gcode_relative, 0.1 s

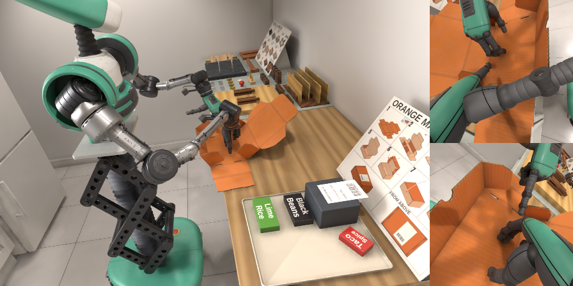R 438 -12 902, 0 -14 -99, 2 99 -14, 52, tips 15 13 124, 24 80 125, 7 81 125, -10 40 66, -21 39 60. L 383 172 923, -13 16 -98, -63 74 21, 79, tips 122 -1 31, 31 -149 90, 5 -40 64, -10 -38 59, -24 -37 54. Base. Camera 375 -978 1549, 1 84 -54, 99 -8 -12

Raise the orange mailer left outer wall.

T1 G91 G1 X0.0 Y0.0 Z0.0 A0.0 B0.0 C0.0 S55.4
T2 G91 G1 X0.6 Y11.5 Z-0.8 A-1.0 B-0.5 C-3.6 S78.0
